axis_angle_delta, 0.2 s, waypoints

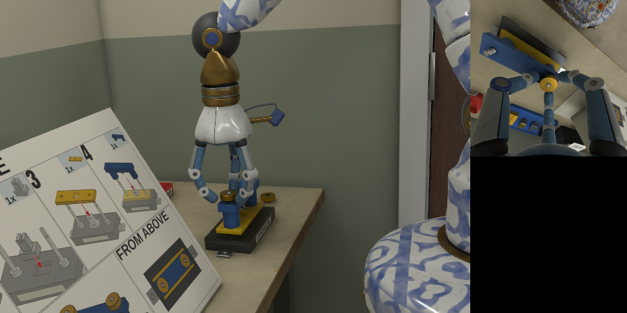R 462 -75 96, 0 0 -100, -4 100 0, 37, tips 0 -26 146, 23 14 146, -23 13 146. Base. Camera 153 714 408, 33 -90 -29, -94 -33 -7

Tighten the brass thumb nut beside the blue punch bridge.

position: 0.0 0.0 0.0; rotation: 0.01 0.00 1.00 28.1; gripper: 3.7; thumb: 0.0 0.0 0.0; index: 0.0 0.0 0.0; middle: 0.0 0.0 0.0
base: 0.0 0.0 0.0
